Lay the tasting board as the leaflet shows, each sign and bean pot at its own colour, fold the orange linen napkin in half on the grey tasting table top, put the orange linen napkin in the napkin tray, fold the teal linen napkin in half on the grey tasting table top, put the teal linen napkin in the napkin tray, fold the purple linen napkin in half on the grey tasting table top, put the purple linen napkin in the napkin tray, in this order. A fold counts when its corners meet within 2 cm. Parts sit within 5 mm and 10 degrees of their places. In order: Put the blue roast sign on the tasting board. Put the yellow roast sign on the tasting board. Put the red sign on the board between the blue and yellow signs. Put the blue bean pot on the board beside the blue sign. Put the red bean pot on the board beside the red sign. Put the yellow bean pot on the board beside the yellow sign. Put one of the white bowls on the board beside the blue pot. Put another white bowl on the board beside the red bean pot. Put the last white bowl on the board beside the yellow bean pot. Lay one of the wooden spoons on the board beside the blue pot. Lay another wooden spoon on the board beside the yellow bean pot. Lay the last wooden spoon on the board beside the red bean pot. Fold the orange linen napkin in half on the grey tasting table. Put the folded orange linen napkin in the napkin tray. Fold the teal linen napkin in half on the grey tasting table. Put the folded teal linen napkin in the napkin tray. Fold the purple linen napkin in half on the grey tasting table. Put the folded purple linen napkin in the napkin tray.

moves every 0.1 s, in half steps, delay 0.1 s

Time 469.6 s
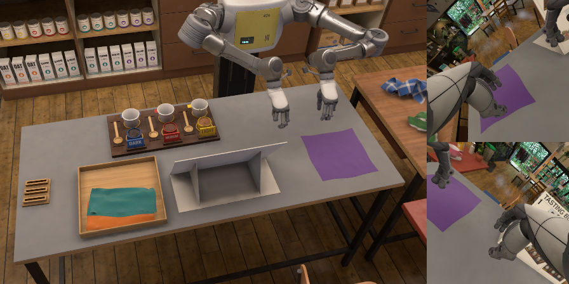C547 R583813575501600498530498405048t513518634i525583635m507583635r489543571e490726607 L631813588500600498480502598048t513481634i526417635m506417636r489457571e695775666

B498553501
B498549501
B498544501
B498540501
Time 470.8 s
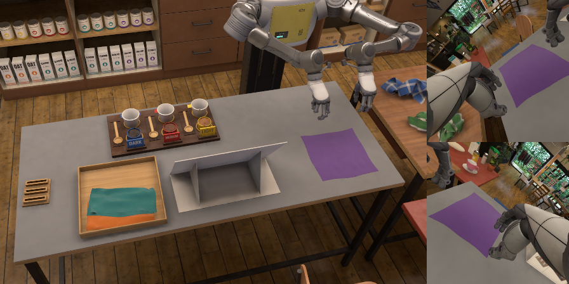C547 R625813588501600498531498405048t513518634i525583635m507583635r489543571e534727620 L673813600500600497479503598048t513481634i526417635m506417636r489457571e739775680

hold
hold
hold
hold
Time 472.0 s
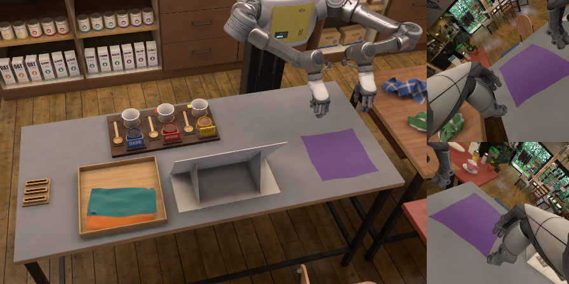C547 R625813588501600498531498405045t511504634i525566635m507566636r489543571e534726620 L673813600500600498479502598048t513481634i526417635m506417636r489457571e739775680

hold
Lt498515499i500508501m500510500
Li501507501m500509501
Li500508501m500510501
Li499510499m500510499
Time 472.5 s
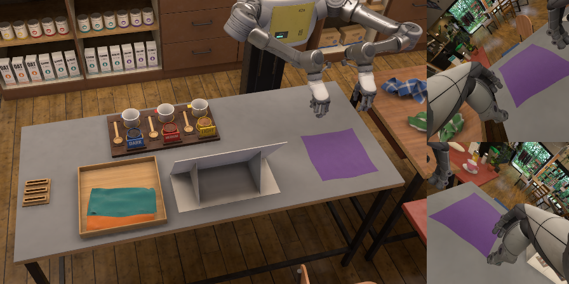C547 R625813588501600498531498405045t511504634i525566635m507566636r489543571e534727620 L673813600500600498479502598053t511494634i526424636m506425637r489457571e739775680

Li499510499
hold
hold
hold
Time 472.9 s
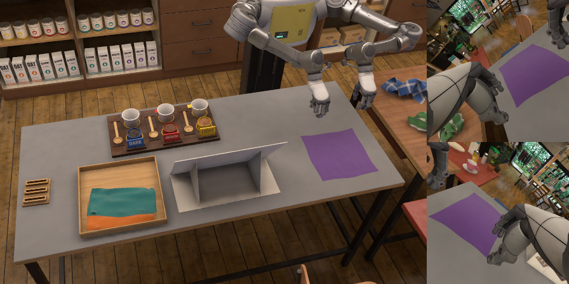C547 R625813588501600498531498405045t511504634i525566635m507566636r489543571e534726620 L673813600500600498479502598045t511496633i525434636m506434635r489457571e739775680

hold
R497506500 L498506497
R496516495500502500500 L495514494
R493530488 L495528486
R492542483500502500500 L493542480
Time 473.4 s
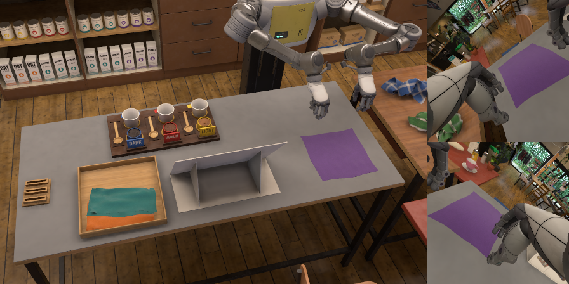C547 R625815587501600498530498405045t511504634i525566635m507566636r489543571e534728619 L672815599500600498479502598045t511496633i525435636m506434635r489457571e739776679

R490552480500504500500 L491552474500498500500
R489558476500506500500e508544484 L491556472
R489560476e506542485 L490558470
R489560478499504498500e506546485 L489560471
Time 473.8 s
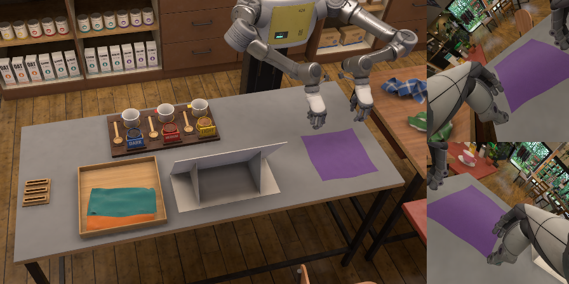C547 R623827582500600499527499404045t511504634i525566635m507566636r489543571e535736616 L671827593500600498479502598045t511496633i525435636m506434635r489457571e735783676

R491554482499504498500 L492556476500498500500
R493550488 L494550485
R495540494500502500500 L497540492
R497532500 L499532498
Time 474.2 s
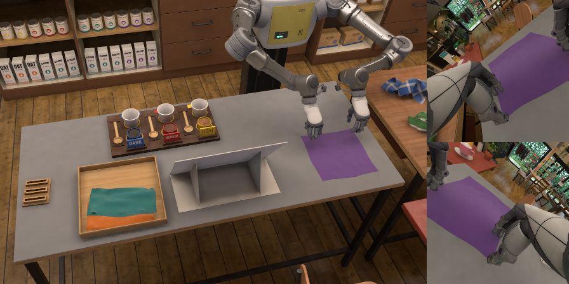C547 R622839578500600499525499403045t511504634i525566635m507566636r489543571e536744614 L670838588500600499478501597045t511496633i525435636m506434635r489457571e731790674

R500522503 L498524501
R500516503 L498518504
R498510501 L500510503
hold
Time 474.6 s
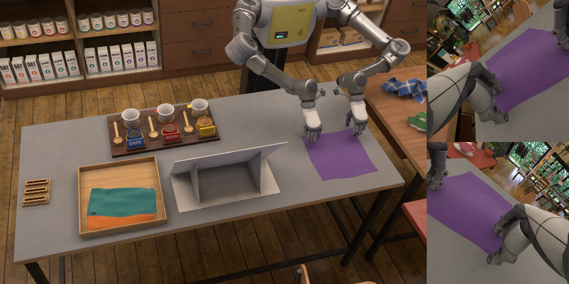C547 R621844578500600499524499403045t511504634i525566635m507566636r489543571e537749613 L670844588501600499478501597045t511496633i525435636m506434635r489457571e730794674

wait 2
R500500503 L498500501
R500504500 L498504501e498498497
R500506500 L500506500
R500508500 L502506499
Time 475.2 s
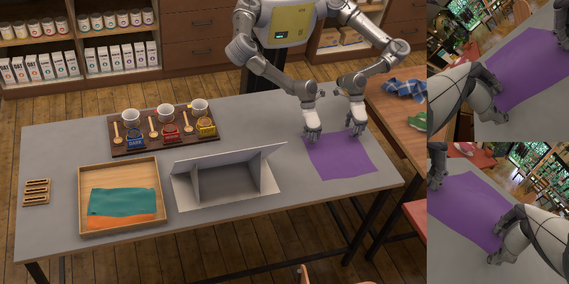C547 R621844578500600499525498403045t511504634i525566635m507566636r489543571e537750613 L669844588500600499478501598045t511496633i525435636m506434635r489457571e730794674

R498508501497500500500 L500508500
R498506501 L498506501497500500500
L498502501
hold
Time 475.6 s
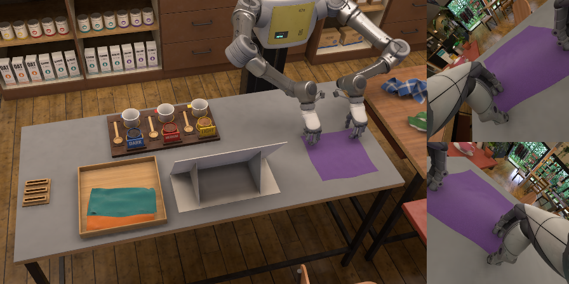C547 R622846577501600498525497403045t511504634i525566635m507565635r489543571e537752612 L670846588500600498478502597045t511496633i525435635m506434635r489457571e730795675

hold
Rt500499500 Lt500500501
Rt502512500
Rt503521500 Lt500499501
hold
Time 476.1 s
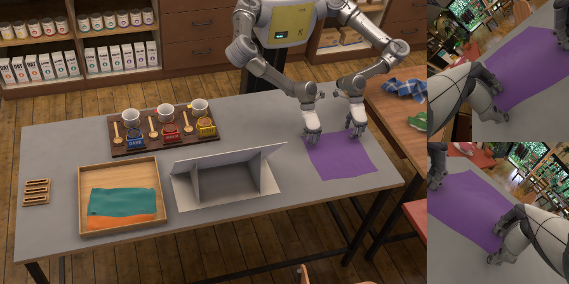C547 R622846577501600498525497403045t511504634i525566635m507565635r489543571e537752612 L670846587501600497478503597045t511496634i525435635m506435635r489457571e730795675

hold
Lt500502500
Lt499505499
Lt499508499
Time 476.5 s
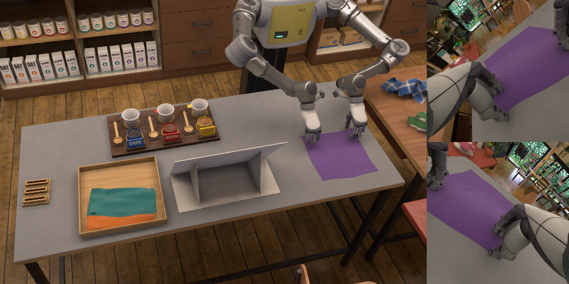C547 R621846578501600498525498403031t513518634i525566635m507566635r489543571e537752612 L670846588501600498478502597044t511495635i525435635m506435635r489457571e730795675

Lt499510498
Lt500503499
Lt501495500
Lt501493501
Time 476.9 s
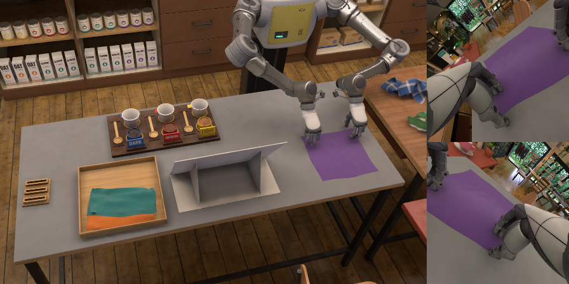C547 R622846578501600498525498403031t513518634i525566635m507566635r489543571e537752612 L670846588501600497478503597052t510503633i525435635m506435635r489457571e730795675

hold
hold
Lt502489500
Lt504474500
Lt504477502
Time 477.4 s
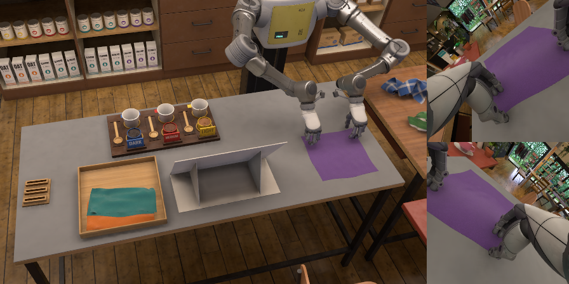C547 R622846578501600498525498403031t513519634i525566635m507566635r489543571e537752612 L670846588501600497478503597045t511496634i525435635m506435635r489457571e730795675

Lt503479501
Lt504478499
Lt505473497
Lt505471494
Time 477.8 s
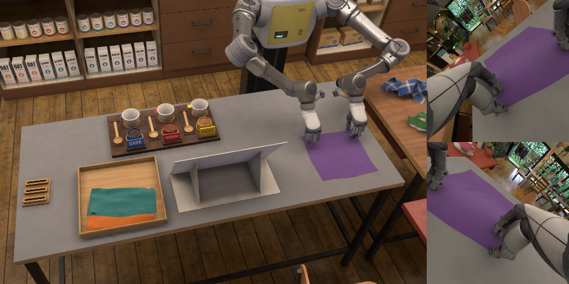C547 R621846578501600498525498403029t514520634i525566635m507566635r489543571e537752612 L670846588500600498478502598024t514475636i525435636m506435635r489457571e730794675

Rt501505500 Lt506471491
Lt503483494
Lt500502501
Lt498510503
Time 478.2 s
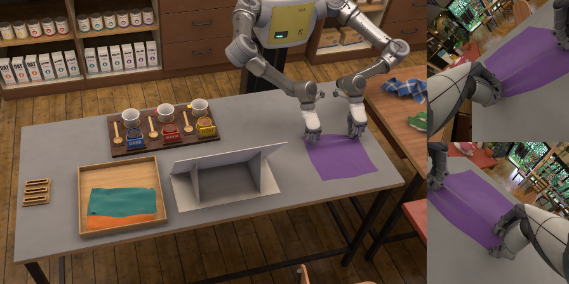C547 R622846577501600498525498403030t513520635i525566635m507566635r489543571e537752612 L669846588500600497478503597000t519447631i526432636m506433636r489457571e730795675

Lt498511503
hold
Lt499504501
hold
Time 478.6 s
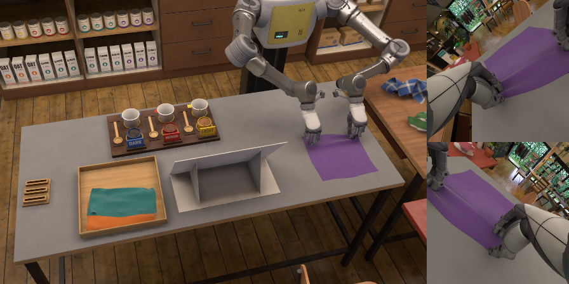C547 R622846577501600498525498403029t513520635i525566635m507566635r489543571e537752612 L670846587500600497478503597007t517457634i525433636m506434635r489457571e730795675

R500502500500500500500 Lt499503501
Lt499504501
R500502500500500500500 Lt499506502
Lt499507502
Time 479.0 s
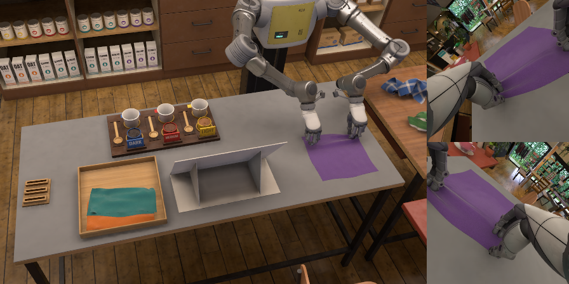C547 R622846577500600499525499403029t514520635i525566635m507566635r489543571e537751612 L670846587500600497478503597007t517458634i525434636m506434635r489457571e730795675

R500502500500500500500 Lt498508502
Lt498509501
hold
hold
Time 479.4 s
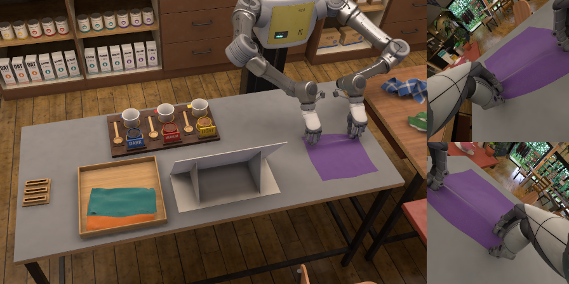C547 R622846577500600499525499403029t514520635i525566635m507565635r489543571e537751612 L670846587500600497478503597010t517461635i525434636m506434635r489457571e730795675

R498502501t501503499 Lt499503500
Rt503519500 Lt500499500
Lt501496499
Lt501493499
Lt502491499
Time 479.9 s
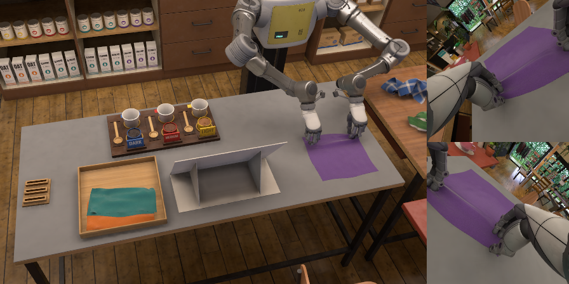C547 R622846578500600499525499403024t514525636i525566635m507565635r489543571e537751612 L670846588500600497478503597010t517461634i525434636m506434635r489457571e730795675

Lt502491499
Lt500500501
Lt499505501
Lt499506501
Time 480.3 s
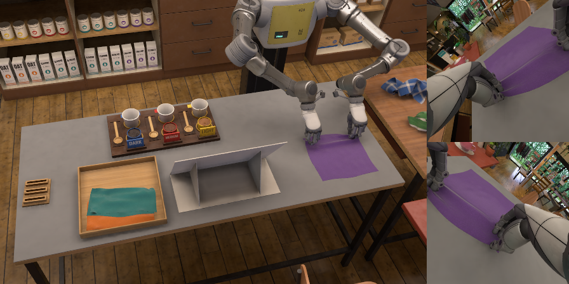C547 R622846578500600500525499403017t515532636i525566635m507565635r489543571e537751612 L670846588501600497478503597002t518453633i525435635m506435635r489457571e730795675

Lt498510501
Lt498513501
Lt498514501
Lt498511501
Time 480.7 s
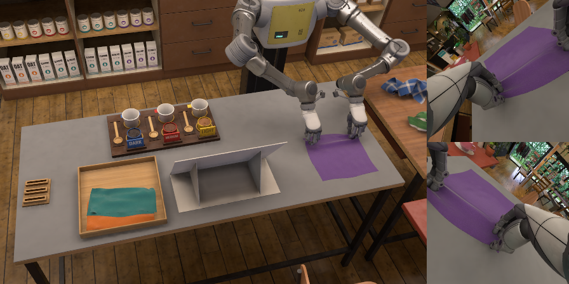C547 R622846578500600500525500403017t515532636i525566635m507565635r489543571e537751612 L670846588501600497478503597009t517460634i525435635m506435635r489457571e730795675

Ri500508500m500509500 Lt499505502
Ri499508500m500508499 Lt500497501
Ri499509500m500509499 Lt501495501
Ri500511500m500511500
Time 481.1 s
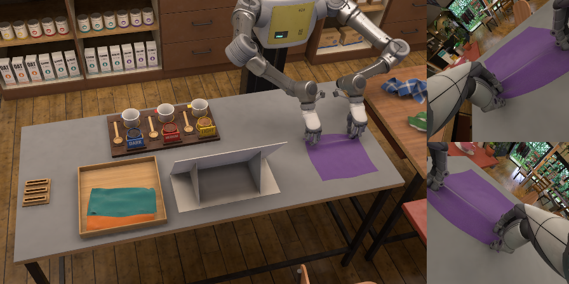C547 R622846578500600500525499403023t515532636i525572635m507572635r489543571e537751612 L670846588500600497478503597014t516465635i525435635m506435635r489457571e730795675

hold
hold
hold
hold
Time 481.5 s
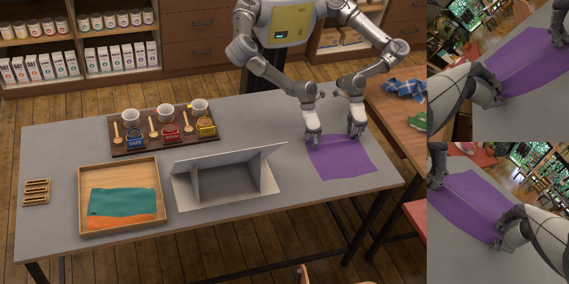C547 R622846578500600499525499403033t516533636i525582635m507582635r489543571e537751612 L670846588500600498478502597013t516464636i525435635m506435635r489457571e730795675

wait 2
Rt498489499
Rt498484498
Rt497483498
Rt497479498
Rt498485500
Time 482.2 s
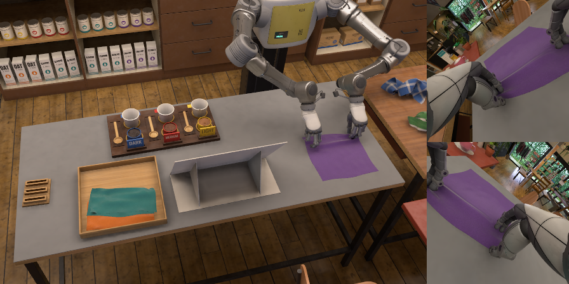C547 R622846577500600499525499403047t513519634i525583635m507583635r489543571e537751612 L670846588500600498478502598013t516464636i525435635m506435635r489457571e730794675

hold
R498500501
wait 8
R498500501497500500500
hold
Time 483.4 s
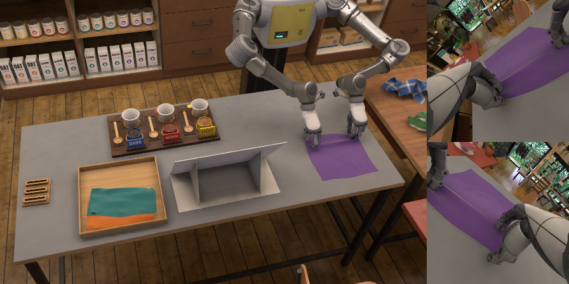C547 R622846577500600499525499403060t511507634i525583635m507583635r489543571e537752612 L670846588500600498478502597013t516464636i525435635m506435635r489457571e730794675

hold
R500500500500500500500
hold
hold
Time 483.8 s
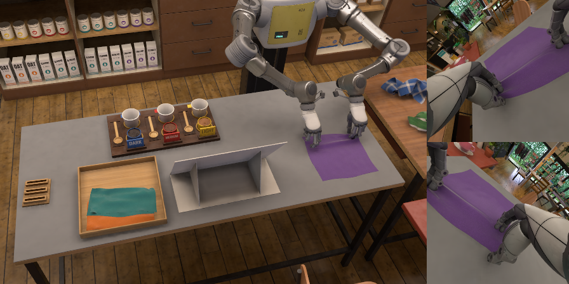C547 R622846577500600498525498403060t511507634i525583635m507583635r489543571e537752612 L670846588500600498478502597013t516464636i525435635m506435635r489457571e730794675

hold
Ri501492501m500492501
Rt500499500i502492501m500492502
Rt500498500i502492501m500492502
Ri500493501m500491501
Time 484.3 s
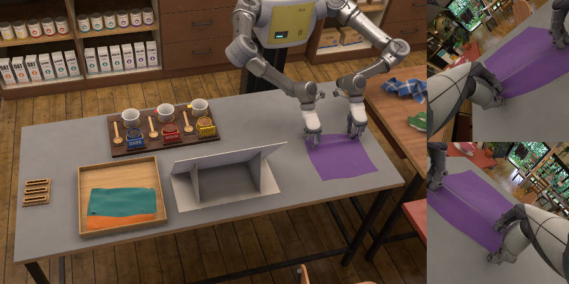C547 R622846577500600498525498403055t511506634i526576636m507579637r489543571e537752612 L670846588500600498478502598013t516464636i525435635m506435635r489457571e730794675

Rt500498500i499492500m500489499
Ri498490499m500488498
R499506506i499492499m500488498
Ri499495499m499489498
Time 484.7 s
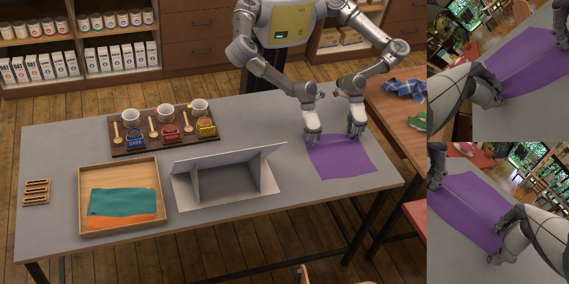C547 R622845577501600497525497403047t511505634i525565636m507571637r489543571e537752612 L670846588500600498478502597013t516464636i525435635m506435635r489457571e730794675

hold
hold
hold
Rm500497499
Li500492500m500492500
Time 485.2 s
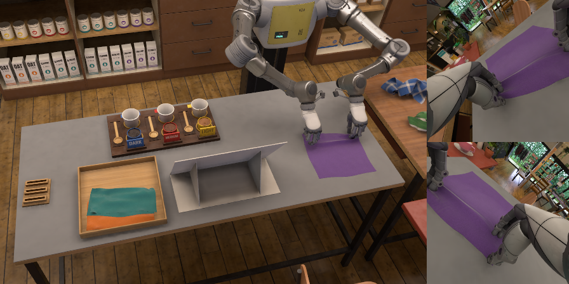C547 R622846577501600497525497403042t511504634i525561635m506564636r489543571e537752612 L670846588500600498478502597013t516464636i525435635m506435635r489457571e730794675

Li499492500m500491500
Li500491500m500490500
Li500494500
hold
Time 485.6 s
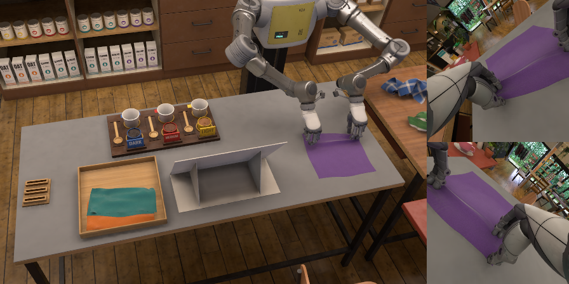C547 R622846577500600497525497403042t511504634i525561635m506564636r489543571e537752612 L670846588500600498478502597023t516464636i525425635m506424635r489457571e730794675

hold
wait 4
L500504500503500500500
L500504500506500501500
L500502500506500501500
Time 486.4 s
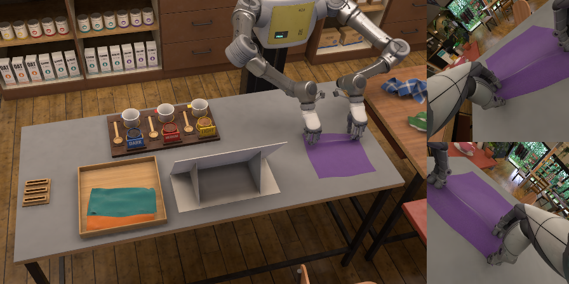C547 R622846577500600497525497403042t511504634i525561635m506564636r489543571e537752612 L670846588500600499478501598025t516464636i525423635m506423635r489457571e730794674

L500502500506500501500
hold
hold
hold
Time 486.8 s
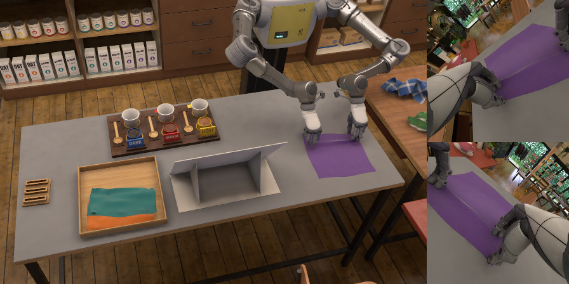C547 R622846577500600498525498403042t511504634i525561635m506563636r489543571e537752612 L670846587500600502478498598023t516461636i525423635m506422635r489457571e729793673

R498496504t503516500i501518500m500521499e503494500 L500496503t499510499i501505500m500507500
R498490504t502513500i501522500m500528498e501488502 L501490504t498513499i501502500m500505500
R498484501t501505500i501521500m500527498 L501484504t498514499i500497500m501499500
R500480500t499494500i500515500m500512500 L500478503t498512499i500492500m501491500
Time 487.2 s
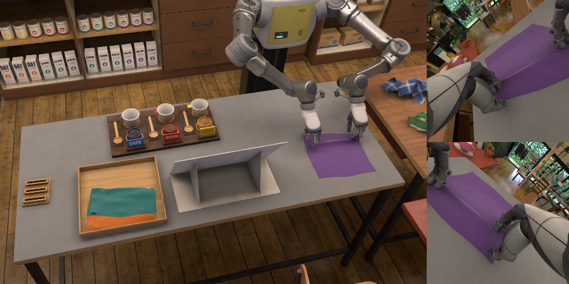C547 R621845577501600498525498403047t513515634i525576636m506582635r489543571e537751612 L670845588500600502478498598026t515469635i526426636m506427635r489457571e730793674

R501480502t498491500i500513500m500506501 L497478502t498511499i500490500m500488500
R500482503t498490500i500512500m500506501 L497480502t498511500i500489500m500488500
R498482501 L498480501t498511500i500489500m500489500
R499482498 L500480500t498511500i500489500m500489500
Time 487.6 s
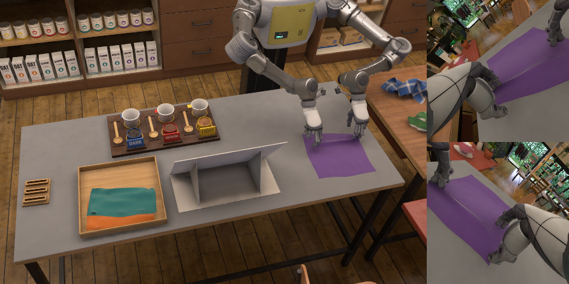C547 R622841577501600498525498403076t511505634i526597636m507598635r489543571e537748613 L670841588499600502478498598057t513486634i526412636m507412635r489457571e730791673

R500486493 L500484497t498510500i500491500m500490500
R502488489 L501486492
R502492486 L502490486497500500500
R502496486 L502494483
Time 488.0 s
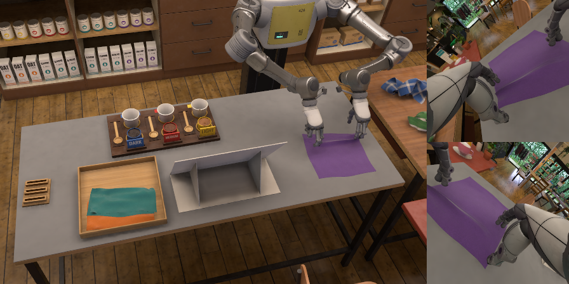C547 R622838575501600498525498403080t511503634i526599636m507599635r489543571e536746613 L670838586499600502478498598080t511497634i526401636m507401635r489457571e730789672

R502498486499500498500 L502498483
R502496486 L502498483497500500500
R502496486e512498499 L504498485e494494492
R502496486497500500500 L502496486
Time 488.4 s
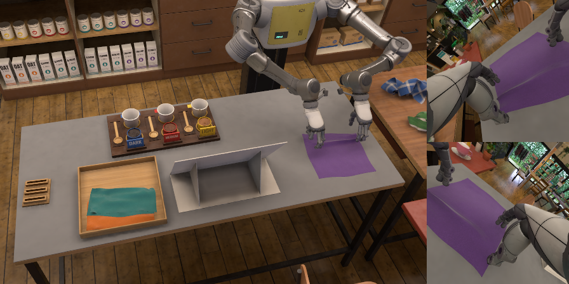C547 R623838572501600498525498403080t511503634i526599636m507599635r489543571e537747613 L671837582500600501478499598080t511498634i526401636m507401635r489457571e729789671

R502496486 L504496485497500500500
R502498486 L502498483
R502498486 L502498483497500500500
R502496486 L502496483
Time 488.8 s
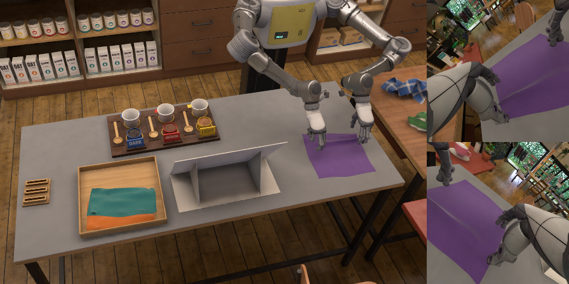C547 R623838568501600497525497403080t511503634i526599636m507599635r489543571e538746613 L672837578500600500478500598080t511498634i526401636m507401635r489457571e728788670

R502496486 L502496486497500500500
R502496486497502500500 L502496486
R502496486 L502498486497500500500
R501496484 L502498483
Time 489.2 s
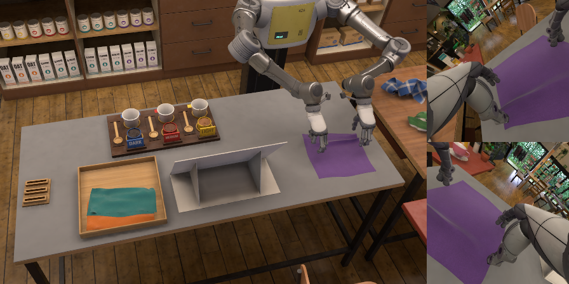C547 R624838565501600496525496403080t511503634i526599636m507599635r489543571e539747613 L672837575500600498478502598080t511498634i526401636m507401635r489457571e726788669

R502498486 L502498483
R502496486 L504496485497500500500
R502496486 L504496485
R502496486497500500500 L502498486497500500500
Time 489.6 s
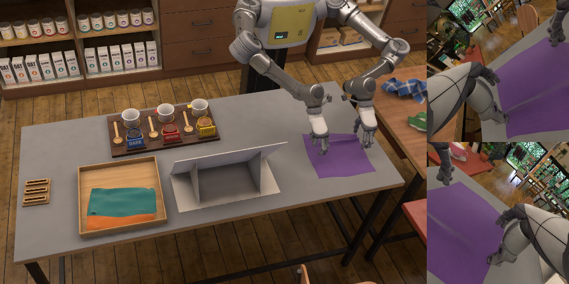C547 R625837562501600496524496403080t511503634i526599636m507599635r489543571e541747613 L673837571500600497478503598080t511498634i526401636m507401635r489457571e725788667

R502496486 L501498484
R502496486 L502498483497500500500
R502496486e513504498 L504496485
R502496486499500498500e513504498 L504496485497500500500
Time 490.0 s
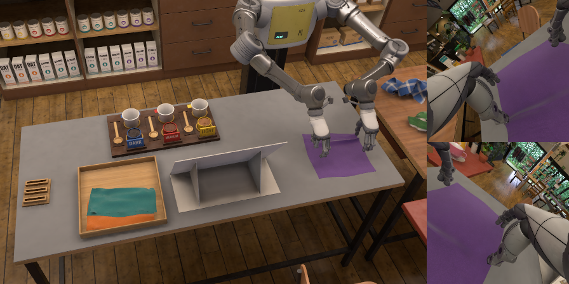C547 R625837558501600495524495403080t511503634i526599636m507599635r489543571e542748612 L674837567501600496478504597080t511498634i526401636m507401635r489457571e723788666

R502496486e512502499 L501496484
R502496486 L502498486497498500500
R502496486 L502496486
R500496490 L503496488497500500500
